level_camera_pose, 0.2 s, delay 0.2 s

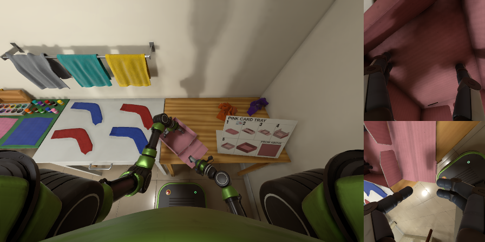R 77 816 187, -34 89 31, 66 46 -59, 43, tips 0 -30 130, 12 30 131, -12 30 132. L -63 854 427, -1 100 1, 98 1 18, 126, tips 0 75 146, 12 -74 146, -12 -74 146. Base. Head 0 57. Camera 870, 0 84 54, 100 0 0
R519704297466589531566546441043t500500500i500500500m500500500 L484713357499600501598501518126t500500500i500500500m500500500 B500500500 E500500

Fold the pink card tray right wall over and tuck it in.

R520705296464587534563550441040t500501499i500498499m500498499 L484716356497600500598503518117t500495501i500503502m500504501
